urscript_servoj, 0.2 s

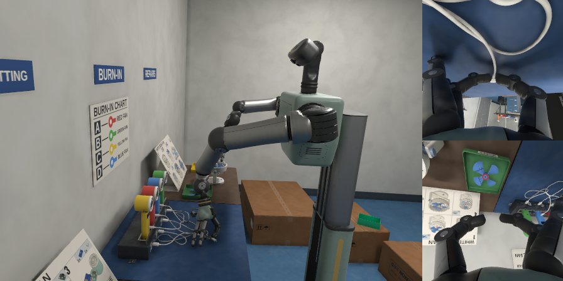R joints 96 101 -103 129 -58 -11 9, 433 -430 256, 45 12 -89, -26 97 0, 22, tips 0 -21 129, 23 102 129, 0 19 131, -23 102 129. L joints 78 -13 -134 64 -72 17 -143, 413 52 11, -25 36 -90, -68 -73 -10, 6, tips 0 14 129, 23 -89 140, 0 -9 131, -23 -89 140. Torso joints 853. Base. Camera 403 1210 724, 3 -97 -23, -100 -4 5
servoj([1.6811, 1.7597, -1.7911, 2.2511, -1.0194, -0.1865, 0.1583]) # right
rq_move(210) # right
set_thumb([0.000, -0.021, 0.129]) # right
set_index([0.023, 0.102, 0.129]) # right
set_middle([0.000, 0.019, 0.131]) # right
set_ring([-0.023, 0.102, 0.129]) # right
servoj([1.3595, -0.2221, -2.3396, 1.1136, -1.2503, 0.3041, -2.4975]) # left
rq_move(243) # left
set_thumb([0.000, 0.014, 0.129]) # left
set_index([0.023, -0.089, 0.140]) # left
set_middle([0.000, -0.009, 0.131]) # left
set_ring([-0.023, -0.089, 0.140]) # left
set_torso([0.853])
set_base([0.000, 0.000, 0.0000])

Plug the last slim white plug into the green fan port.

set_index([0.023, 0.103, 0.129]) # right
servoj([1.3840, -0.2024, -2.3047, 1.1313, -1.2720, 0.3268, -2.4604]) # left
rq_move(255) # left
set_thumb([0.000, 0.006, 0.124]) # left
set_index([0.023, -0.088, 0.141]) # left
set_middle([0.000, 0.002, 0.124]) # left
set_ring([-0.023, -0.084, 0.142]) # left
